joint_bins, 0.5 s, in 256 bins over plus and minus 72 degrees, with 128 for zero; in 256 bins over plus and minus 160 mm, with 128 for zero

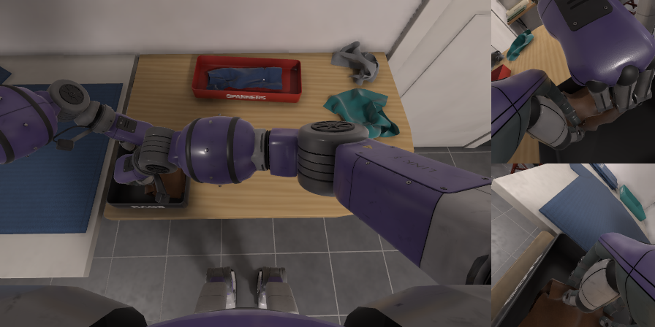R joints 58 -7 -94 71 43 -42 -6, 297 257 57, 13 0 -99, 0 100 0, 0, tips 15 38 124, 19 53 125, 6 45 62, -10 43 56. L joints 54 56 -72 78 111 -57 -89, 373 258 57, -6 0 -100, 0 100 0, 0, tips 16 -38 124, 18 -54 124, 6 -45 62, -10 -43 56. Torso joints 517. Base. Head 0 66. Camera 89 0 640, 41 0 -91, 0 -100 0

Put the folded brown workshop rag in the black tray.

120 116 132 105 130 134 114 0 128 128 128 128 128 128 128 128 128 128 128 128 124 124 130 113 133 125 114 0 128 128 128 128 128 128 128 128 128 128 128 128 128 128 128 128 128 128
